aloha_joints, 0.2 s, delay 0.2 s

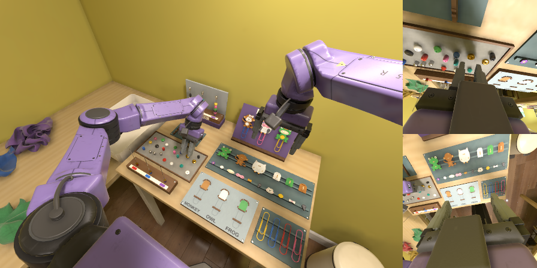R joints 134 2 58 77 113 93 -151, 488 39 286, 0 0 -100, 0 -100 0, 94. L joints 77 53 88 79 54 122 165, 476 340 34, -42 -1 -91, 2 -100 0, 25. Torso joints 770. Base. Camera 118 42 653, 57 36 -74, 53 -85 0
[1.340, 0.928, 1.532, 1.380, 0.944, 2.123, 2.883, 0.26, 2.338, 0.026, 1.004, 1.352, 1.974, 1.621, -2.633, 1.00, 0.770, 0.000, 0.000, 0.000]

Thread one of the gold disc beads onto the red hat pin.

[1.307, 0.915, 1.536, 1.358, 0.950, 2.083, 2.895, 0.26, 2.338, 0.026, 1.004, 1.351, 1.974, 1.622, -2.634, 1.00, 0.770, 0.000, 0.000, 0.000]
